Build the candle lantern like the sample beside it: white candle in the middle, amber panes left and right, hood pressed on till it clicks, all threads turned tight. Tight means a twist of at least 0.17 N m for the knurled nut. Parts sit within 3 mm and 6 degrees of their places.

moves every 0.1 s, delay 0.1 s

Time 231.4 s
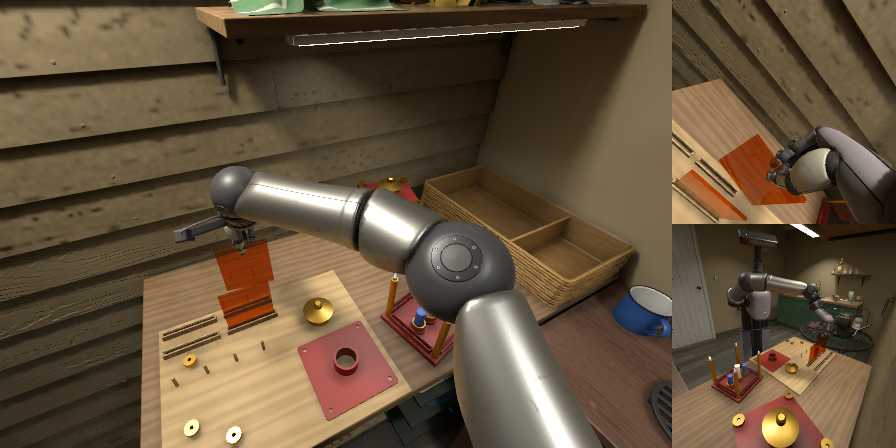C537 R456593361500600500464500593002t513531605i518545606m504546605r489542602e529546297

R557466500500518500500e538475488
R564479500500520500500e543479487
R568486501501521500500e544483487
R569491500500521499500e542486486
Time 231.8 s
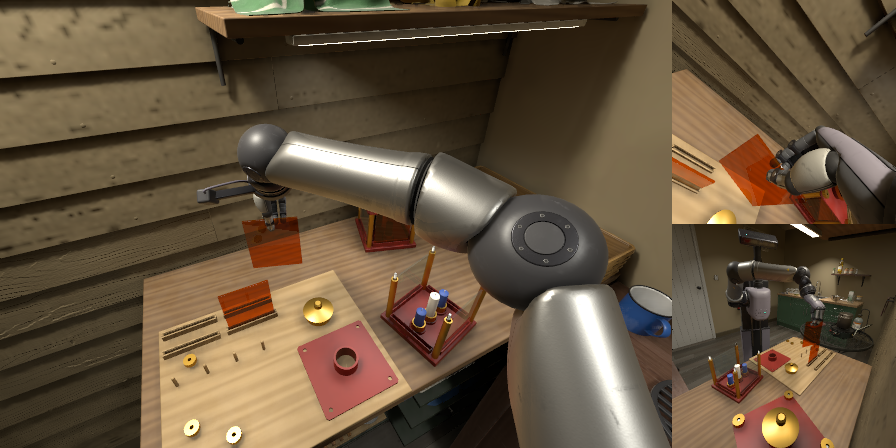C537 R475582361499600500484499599002t513531605i518545606m504546605r489542602e542538292

R569492500500521499500e540489485
R568492500500521499500e538491484
R568492501500521499500e536494484
R568493501500521499500e534496484
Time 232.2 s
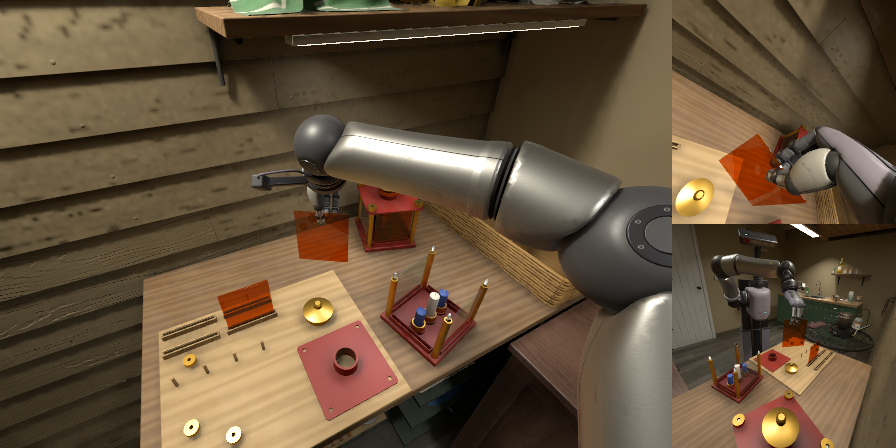C537 R495580362500600501506499600002t513531605i518545606m504546605r489542602e553535289

R568494501500521499500e532498484
R568496500500522500500e530499484
R568497501501522500500e529501484
R569499500501522499500e527503486
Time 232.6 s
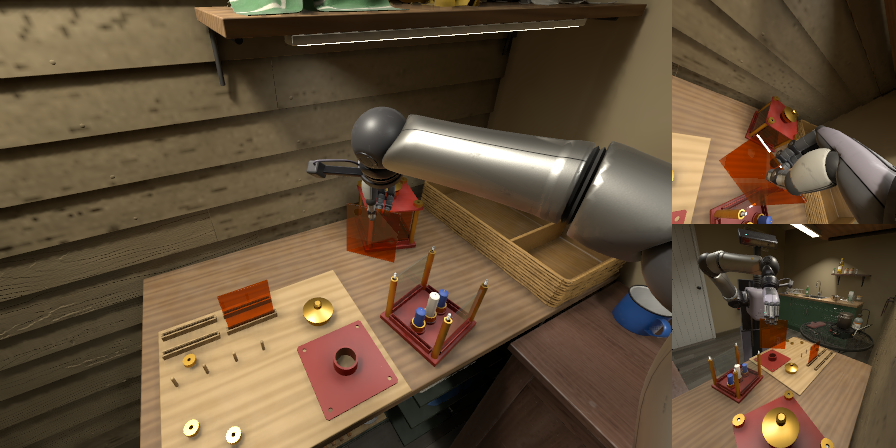C537 R522578362500600501533499594002t513531605i518545606m504546605r489542602e566534282

R569499501500521499500
R568499501500521499500
R567499501500521499500
R560501500500519499500
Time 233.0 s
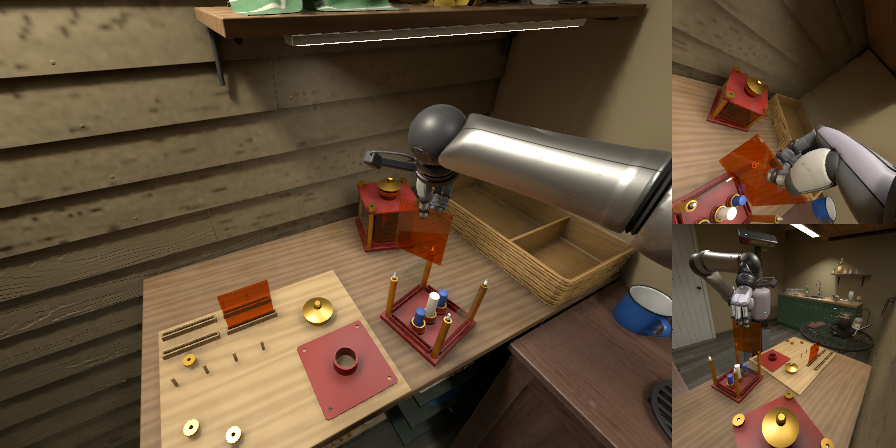C537 R542578362500600501553499585002t513531605i518545606m504546605r489542602e572535278

R551503500500516499500e515508494
R534507500500511500500
R518510500
R506509499
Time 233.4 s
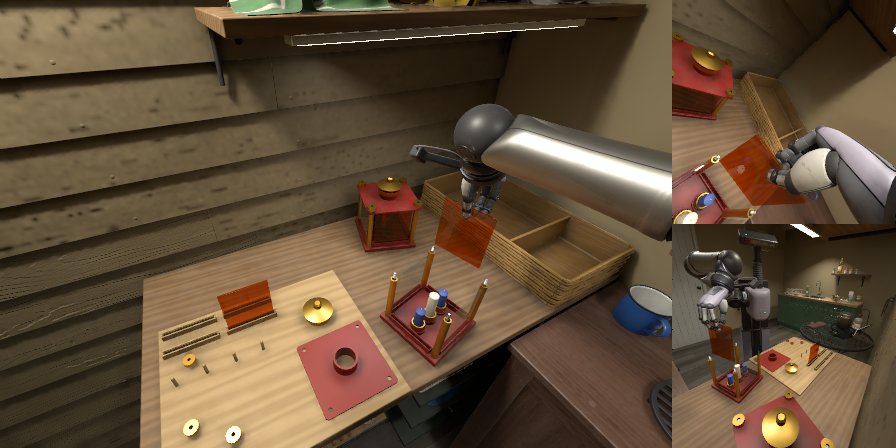C537 R561579363501600501569499573002t513531605i518545606m504546605r489542602e577538276

R500506499500501499500
hold
hold
hold
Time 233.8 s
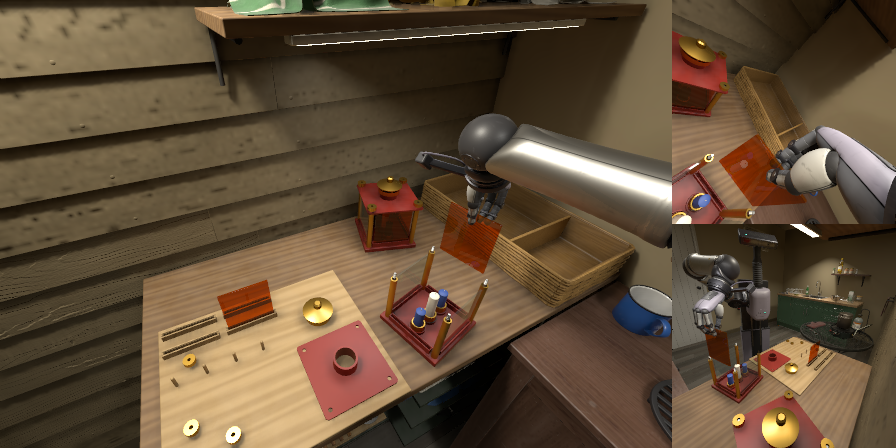C537 R563582363501600501570498571002t513531605i518545606m504546605r489542602e578538276

hold
hold
hold
R498498499
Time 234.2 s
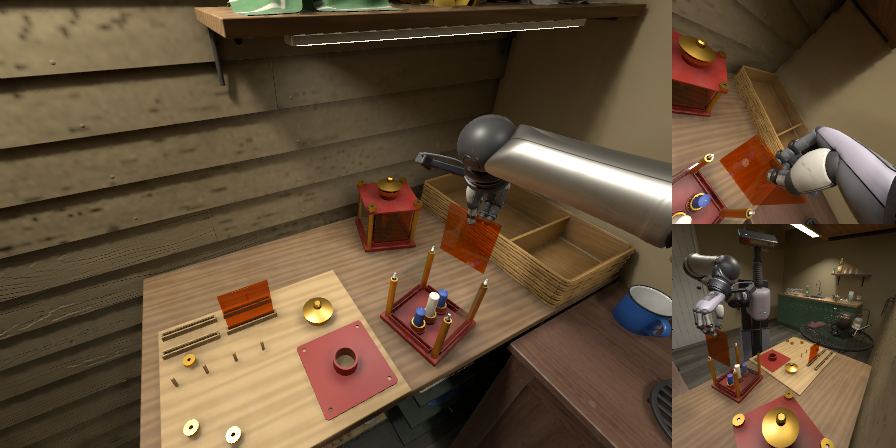C537 R562582363501600501570498571002t513531605i518545606m504546605r489542602e578538276

hold
hold
R498505499
R498513500
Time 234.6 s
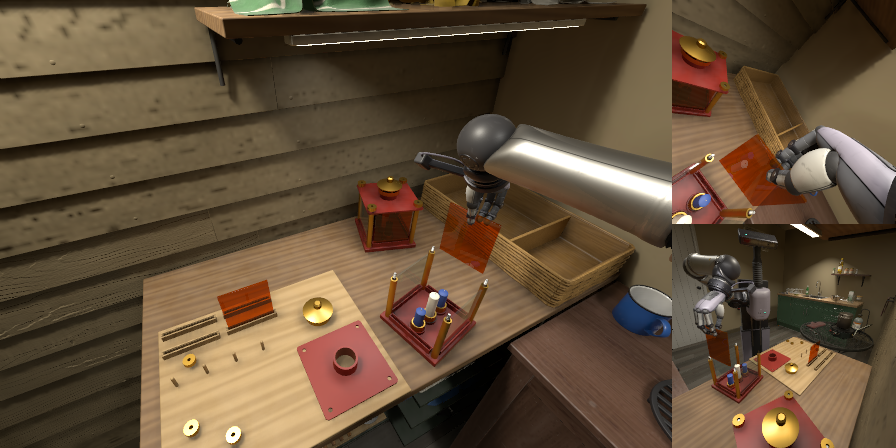C537 R562582363501600501570498571002t513531605i518545606m504546605r489542602e578538276

R499528500
R499539501499501500500
R499547500
R498547501e503515510
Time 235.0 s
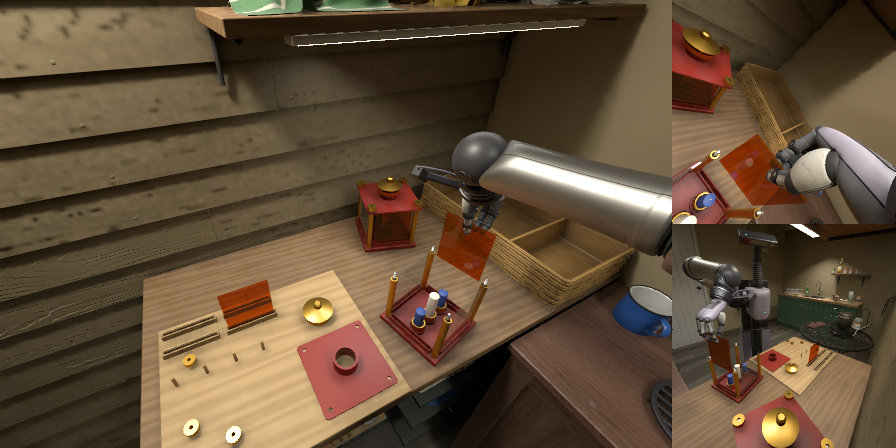C537 R562591363501600500571499571002t513531605i518545606m504546605r489542602e578541278

R498539500
R499527500499500501500
R499515499
R499507499
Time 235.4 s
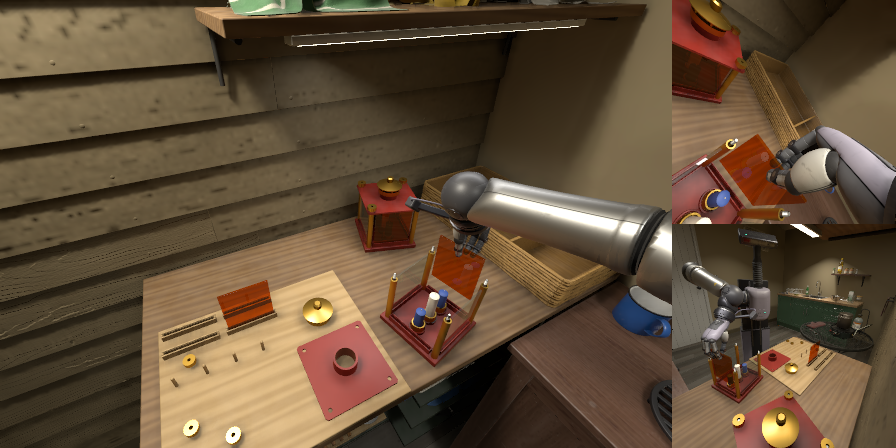C537 R562604363501600499571499571002t513531605i518545606m504546605r489542602e579544280

hold
hold
hold
R499500499
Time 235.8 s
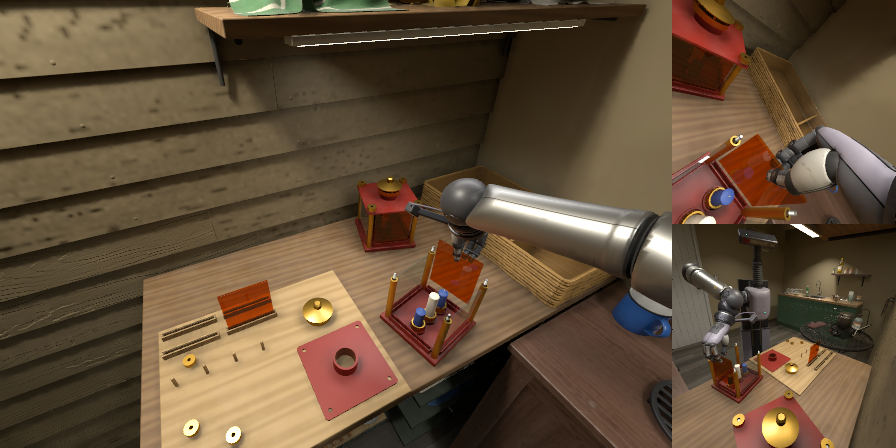C537 R562606363501600499571500571002t513531605i518545606m504546605r489542602e579545281

R499501499500501499500
R499504499
R499505499
R500506499
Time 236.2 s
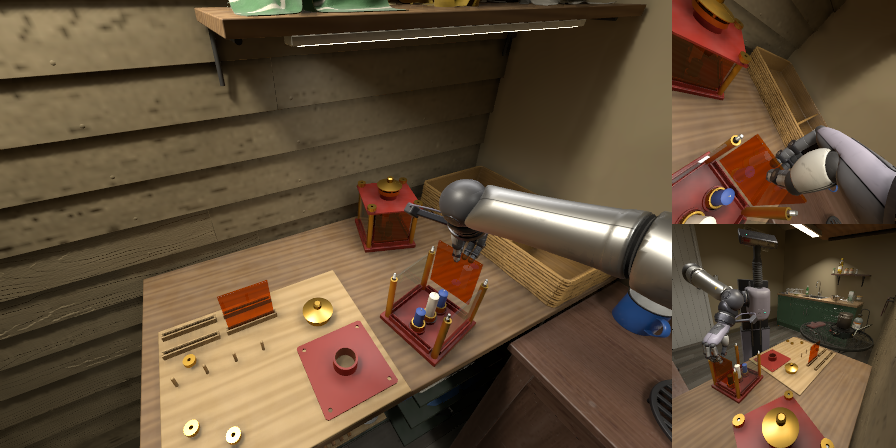C537 R562607363501600499571500570002t513531605i518545606m504546605r489542602e579545281

R500506499500501500500
R500506499
R499506499
R499506499
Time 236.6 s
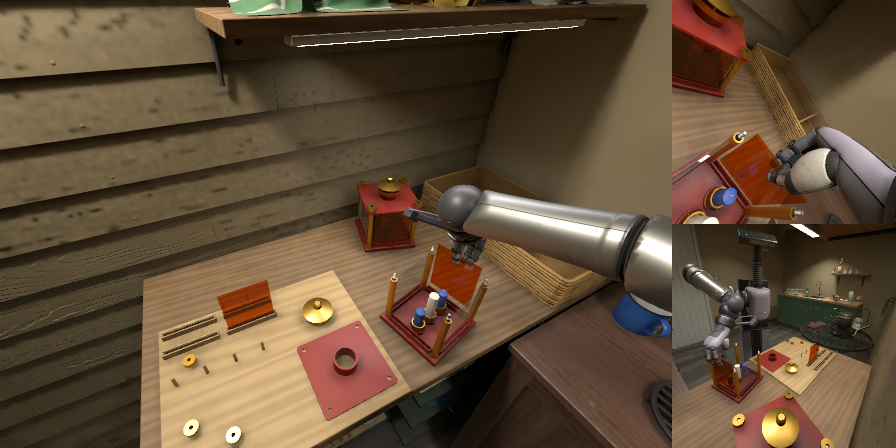C537 R562609363501600499572500569002t513531605i518545606m504546605r489542602e579546281

R498506499
R499506499
R499506499
R499506499
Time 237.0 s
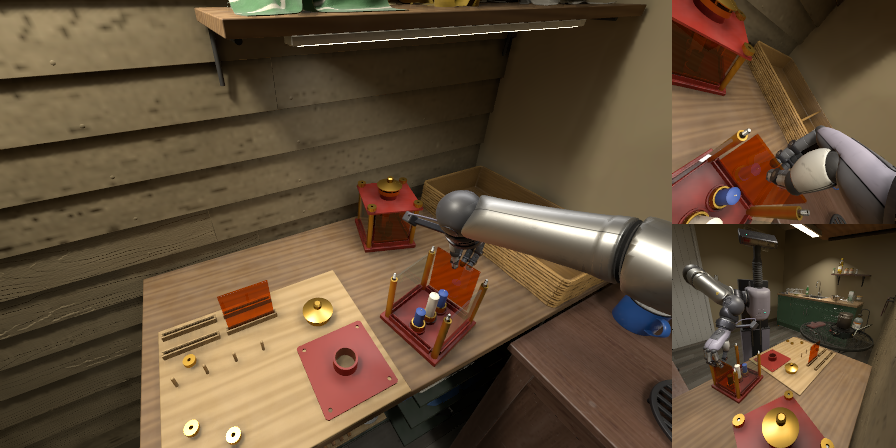C537 R562611363501600499572500569002t513531605i518545606m504546605r489542602e579546282

R499506499
R499505499
R499505499501500500500
R500505498501500501500
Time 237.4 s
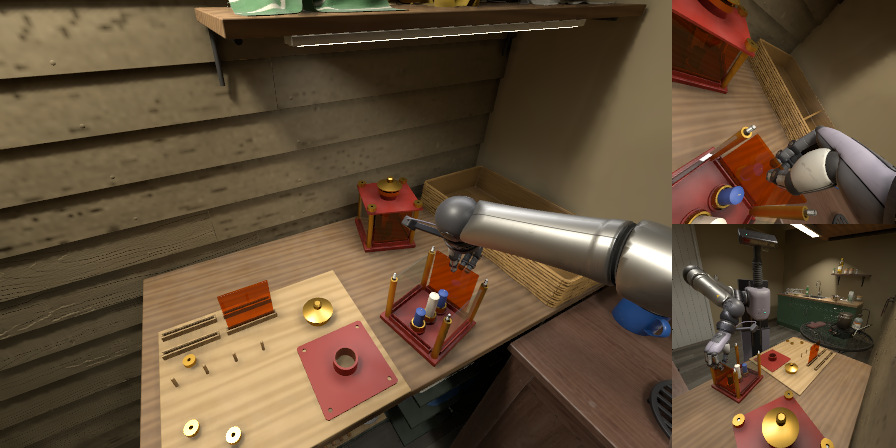C537 R562614363501600499572500569002t513531605i518545606m504546605r489542602e579547282

R501505497502500501500
R501504497502500502500
R500504498
R499503499
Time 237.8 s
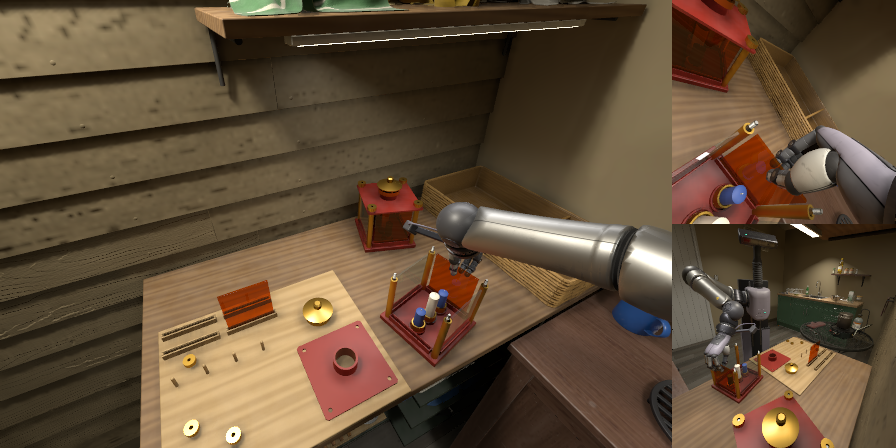C537 R562616362500600501572500569002t513531605i518545606m504546605r489542602e580548282

R499502499
hold
hold
hold
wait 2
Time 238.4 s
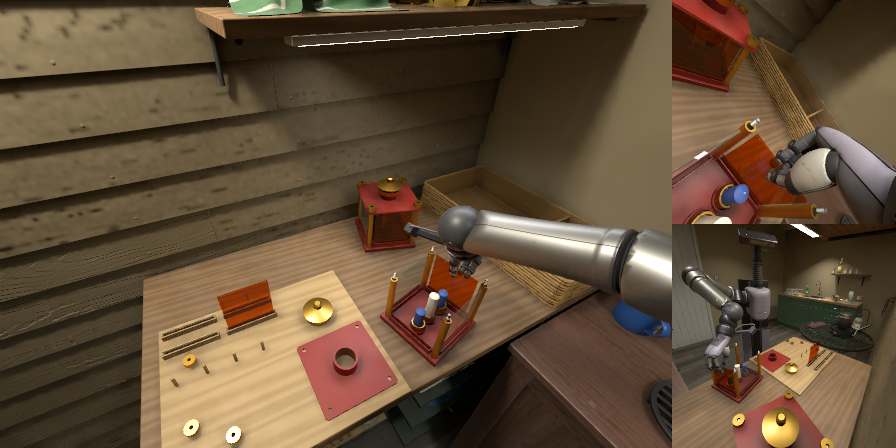C537 R563617362499600501572500569002t513531605i518545606m504546605r489542602e580548282

R500500499
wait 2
Rt500502499i500499499r500499500
Rt499500500i500499500r500500501
Rt500498500i500502500m500502500r500502500
Rt500497500i500503500m500503500r500503499
R498499499t500496500i500504500m500505500r500504499
R498499499t500496500i500507500m500505500r500509500
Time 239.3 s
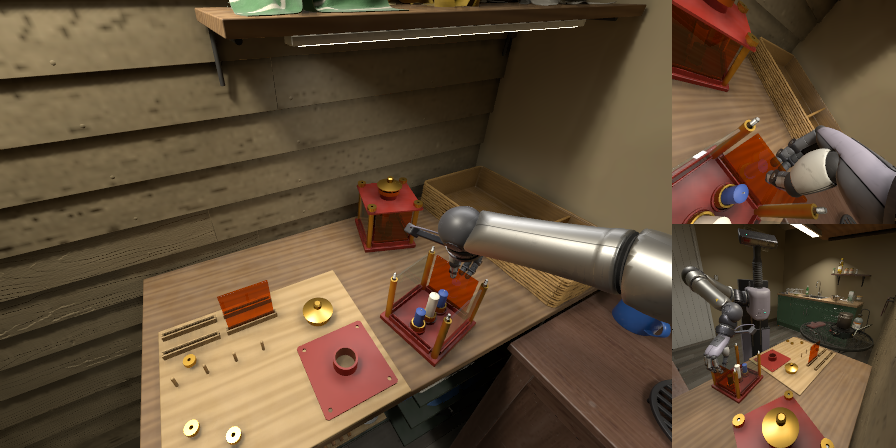C537 R563617362499600501572500569008t513528605i518548606m504548604r489545602e580548282

Rt500498500i500505500r500508500
Rm500502501
hold
hold
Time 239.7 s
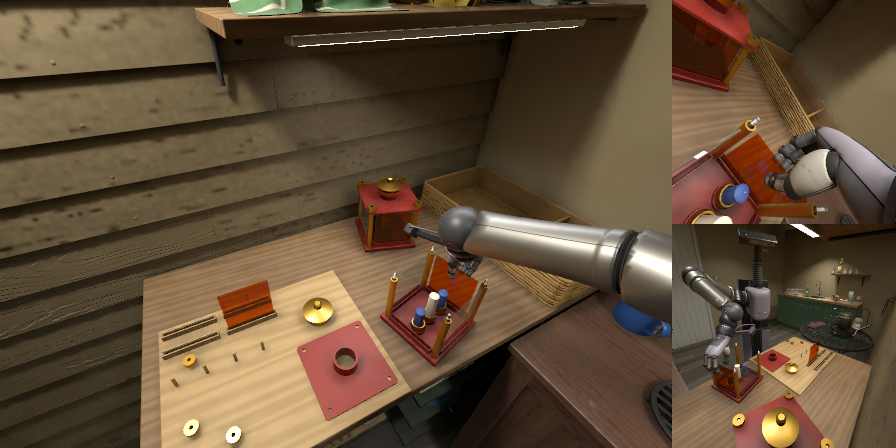C537 R563617362499600501572500569014t513526605i518552606m504552605r489553602e580548282

hold
hold
hold
hold
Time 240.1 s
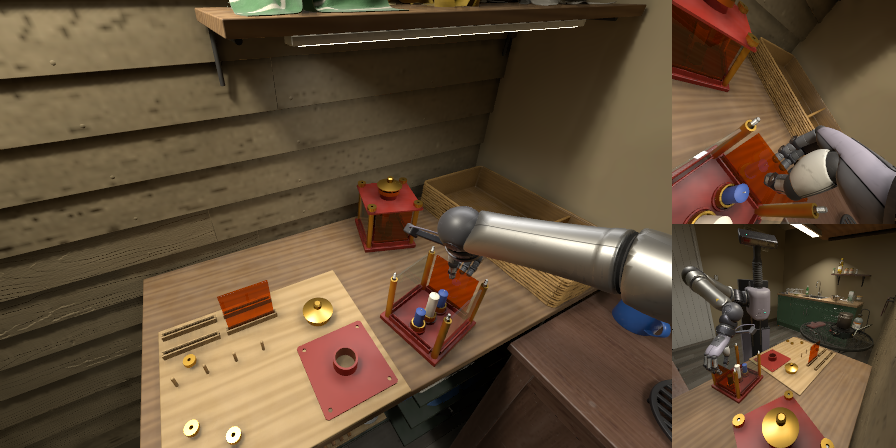C537 R563617362499600501572500569014t513526605i518553606m504552605r489553602e580548282

hold
hold
hold
R499494499e502502499
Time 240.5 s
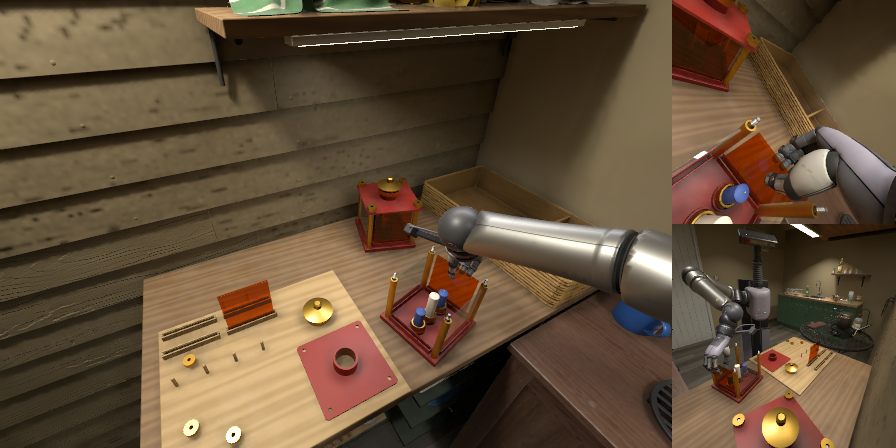C537 R563617362499600501572500569014t513526605i518553606m504552605r489553602e580548282

R499489499
R499483499
R499480499
R499479499
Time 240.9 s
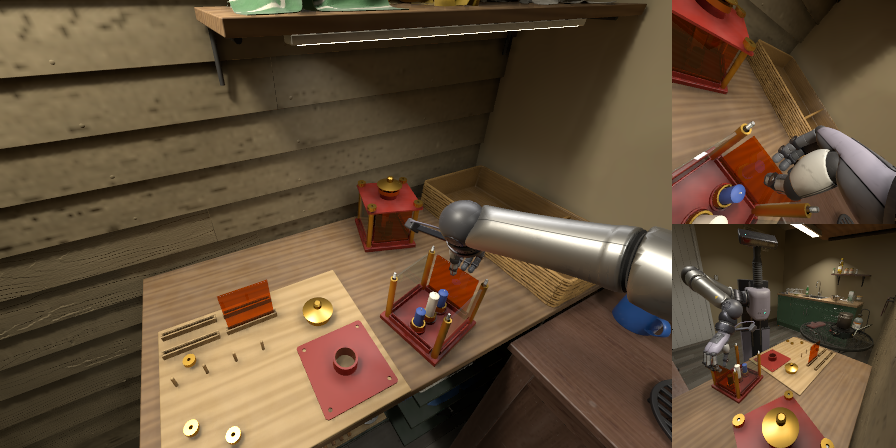C537 R562613362499600501572500569014t513526605i518553606m504552605r489553602e581548281

R499479499
R499482500
R499485500
R499490499
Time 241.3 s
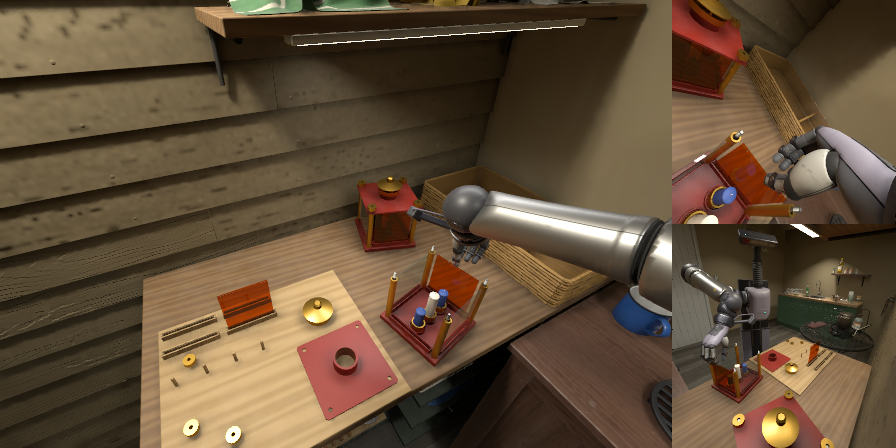C537 R563606362499600501572500569014t513526605i518553606m504552605r489553602e580545280

R499493499
hold
hold
hold
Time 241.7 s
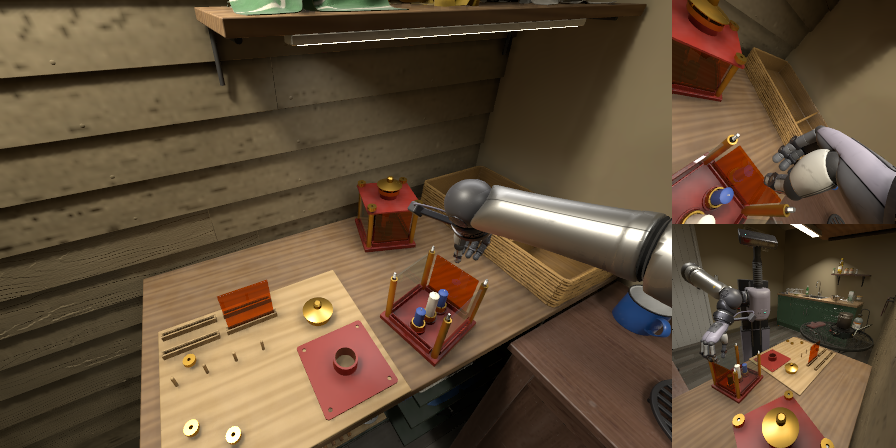C537 R563605362499600501572500569014t513526605i518553606m504552605r489553602e580545279

hold
hold
R493499499500498499500t500499500i499502500m500502500r500502500
R486498498500495499500
R471496496500491500500e496498502
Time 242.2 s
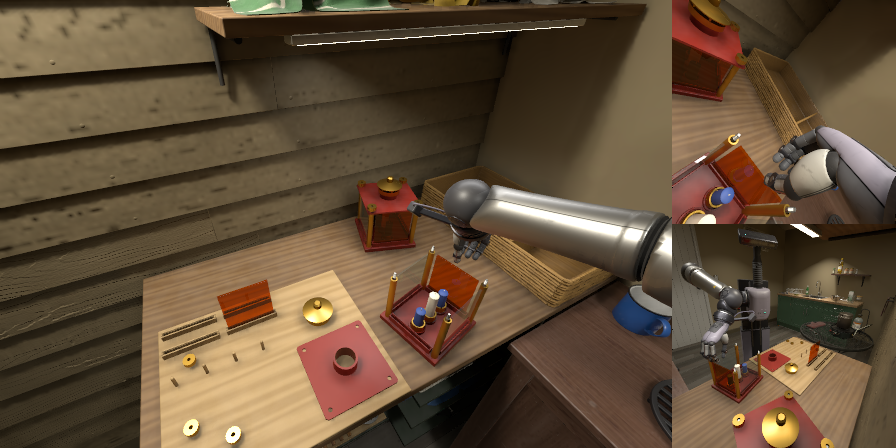C537 R561605362500600501571500571016t513526605i518554606m504554605r489554602e580544279

R458494495500487500500t500499500e493496504
R446493493500483500500e489494506
R439493493500480500500e484492508
R434494492500479500500e481492509
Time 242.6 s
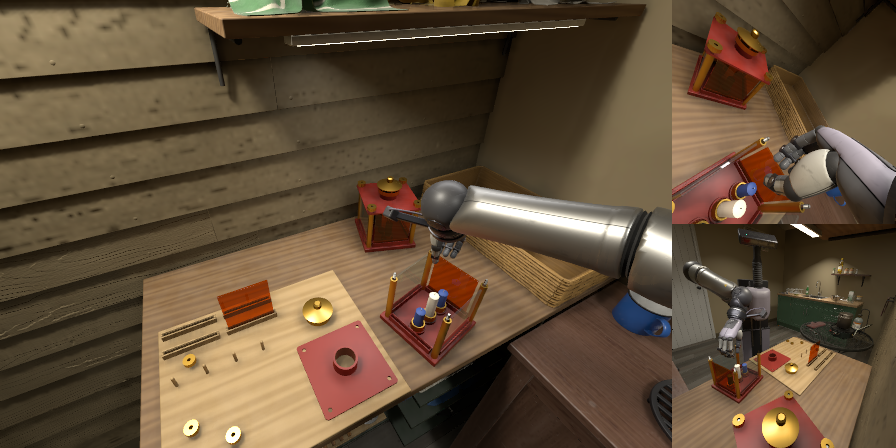C537 R545603361500600501557500582017t513525605i517554606m504554605r489555602e576543281

R433495492500478500500e479493510
R433497491500478500500e477494512
R433500491500478500500e475496513
R433502491500479500500e473498514
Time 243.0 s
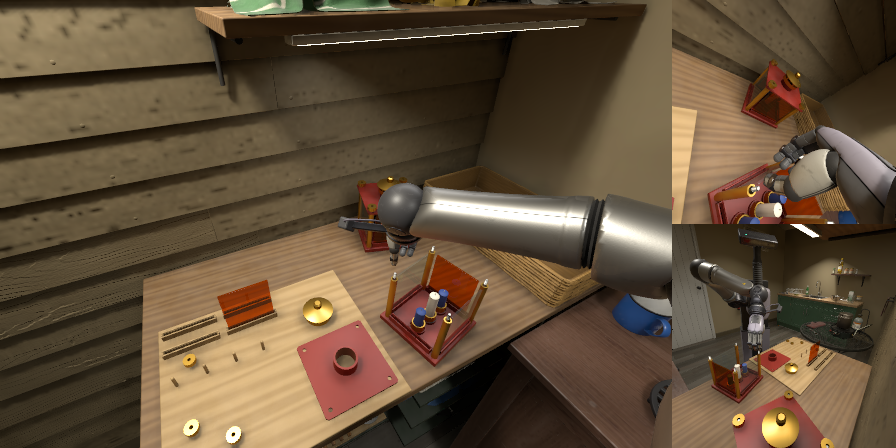C537 R523602358500600501535499594017t513525605i517554606m504554605r489555602e569540285

R433504492500479500500e471500515
R433504492500479500500e470502515
R433505492500478500500
R433505492500478500500
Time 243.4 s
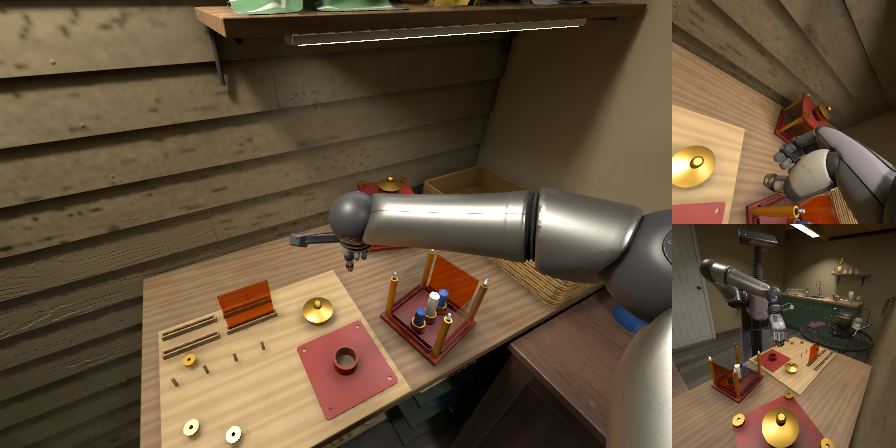C537 R504603356500600500514500599017t513525605i517554606m504554605r489555602e561540289

R433505492500478500500
R433505492500478501500e465509514
R433505492500478501500e464512514
R434505492500479500500e463514513
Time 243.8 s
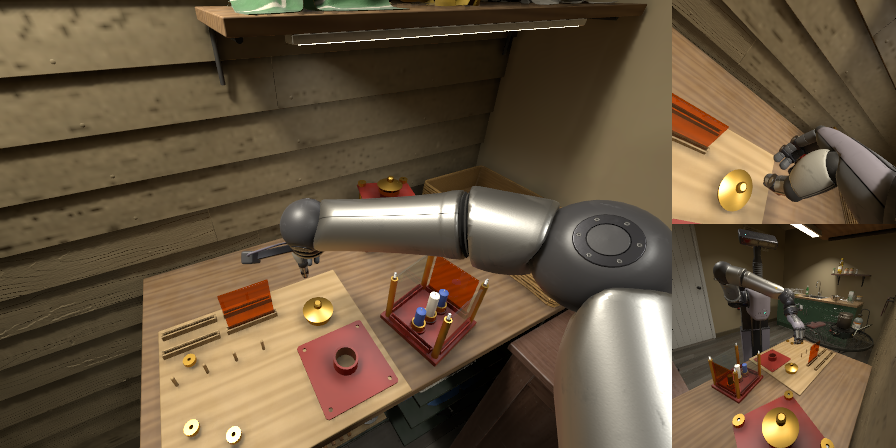C537 R479606354500600500485500599017t513525605i517554606m504554605r489555602e547543295

R434505491500479500500e461515511
R439507491500481500500
R447509493500483501500
R464510495500488500500
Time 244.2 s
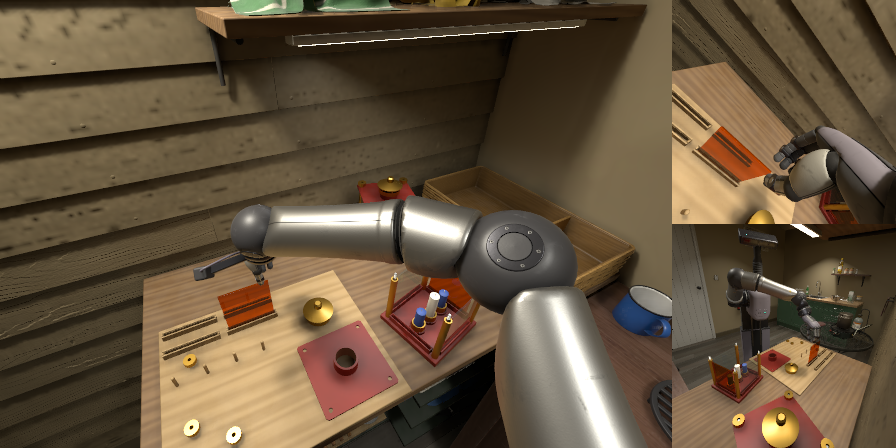C537 R460608352501600500465500594017t513525605i517554606m504554605r489555602e537547298

R480510497
R492508498
R498505499501499501500
R499503499
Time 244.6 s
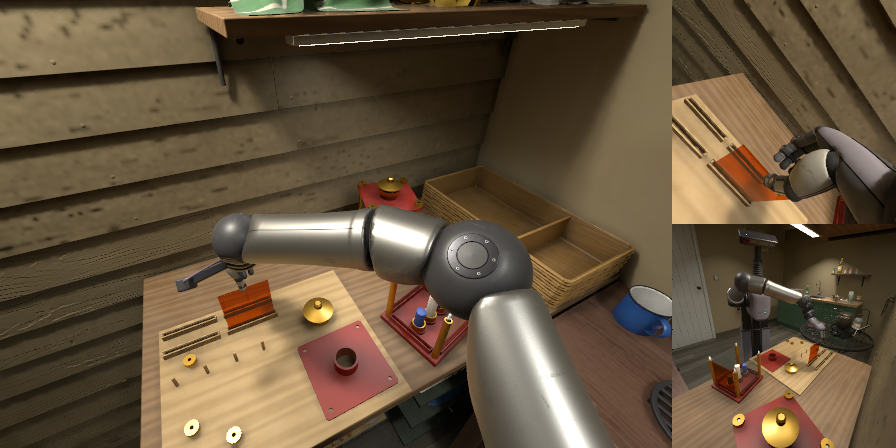C537 R453611351501600500457500590017t513525605i517554606m504554605r489555602e530550299

hold
R500501499
hold
hold
hold
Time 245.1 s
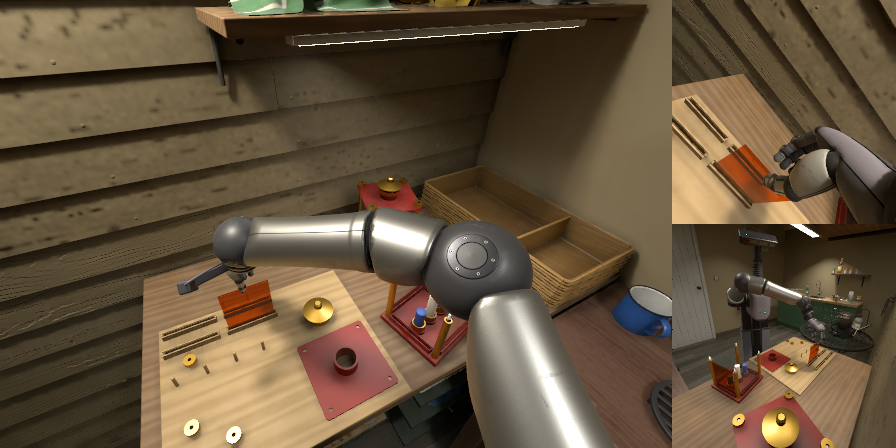C537 R453612351500600501457499590017t513525605i517554606m504554605r489555602e530550299

R500505499
R501511499499500499500
R501516498
R501516498t500505500i500495500m500495500r500496500
R501512499t500506500i500494500r500495500e501507503
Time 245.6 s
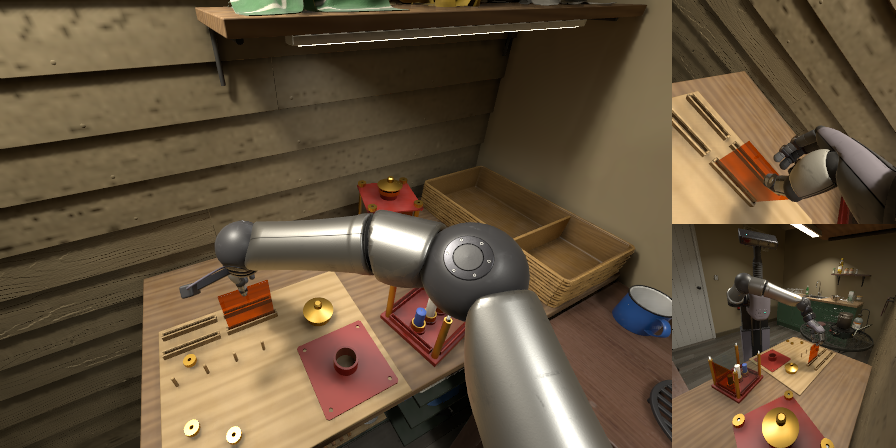C537 R453615351500600500457500590017t513525605i517554606m504554605r489555602e530551299

R501507499t500506500i500493500m500495500r500495500
Rt500506500i500493500m500494500r500495500
R500501499t500505500i500493500m500495500r500495500
R499500499t500506500m500494500r500495500
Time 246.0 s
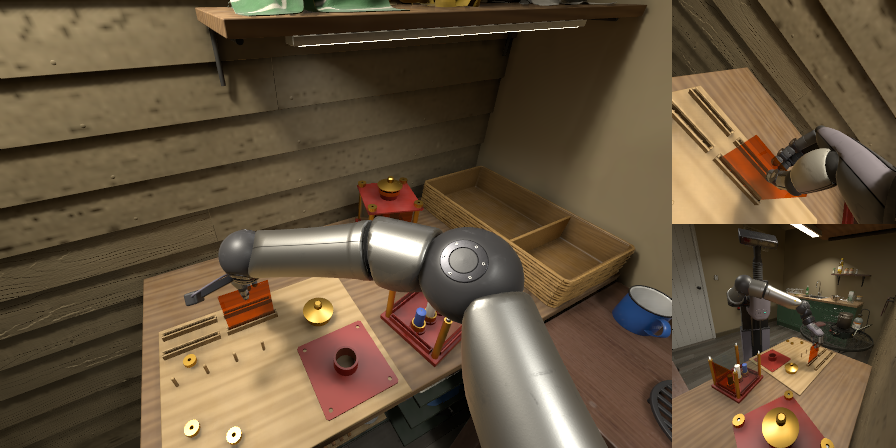C537 R453618351501600500457501590003t513532605i517547606m504547606r489548602e530553300

Rt500504498m500499499r500492500
Rt500506497i500496498
Rr501498499
Rr501497499
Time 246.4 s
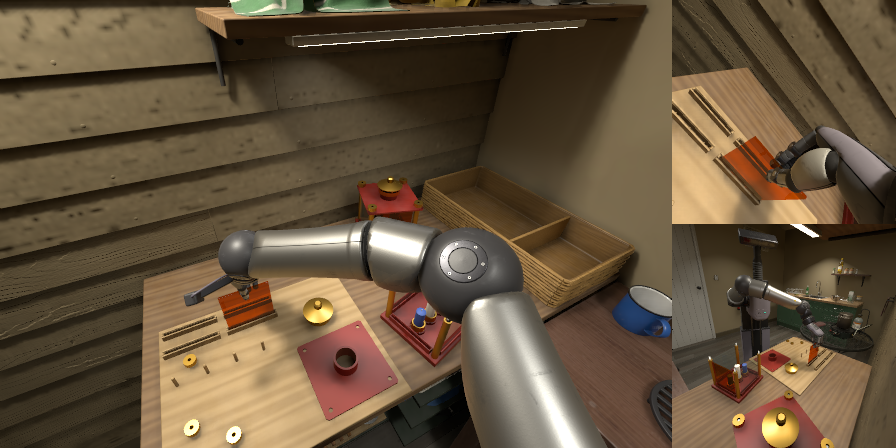C537 R453618351501600500457501590001t512531605i517544606m504545605r489543603e530553300

Ri500498499
Rr500498499
hold
R500496499
R500490499
R503478499500501500500
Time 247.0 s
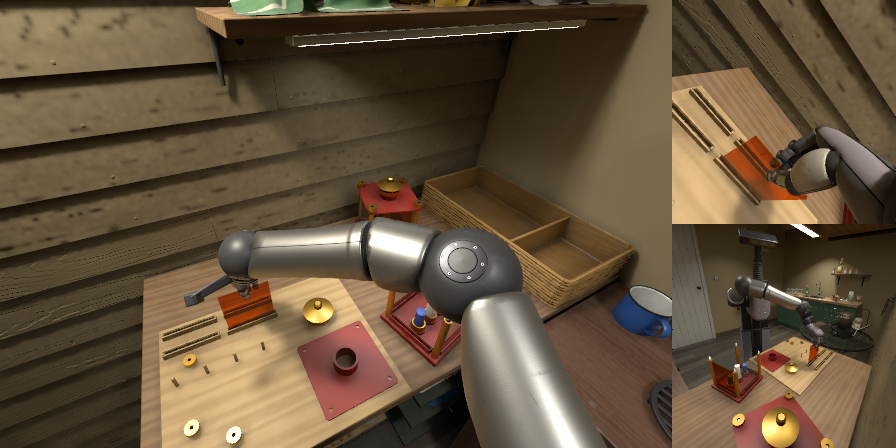C537 R453618351501600500457501590001t513531605i518545605m504546605r489544603e530553300

R509465498500504500500
R521458497500509500500e519477491
R537461496500515500500e528474488
R549468495501520500500e534474486
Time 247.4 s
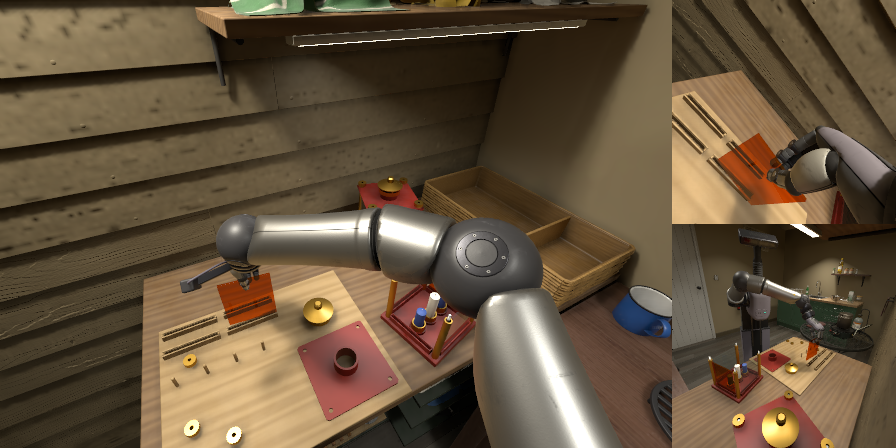C537 R456609350501600500460501592001t513532604i518545606m504546605r489543602e533548298

R556473494501523500500e536474484
R557475494501524500500e535476482
R557476494500525500500e534479481
R557477494500525500500e532482480
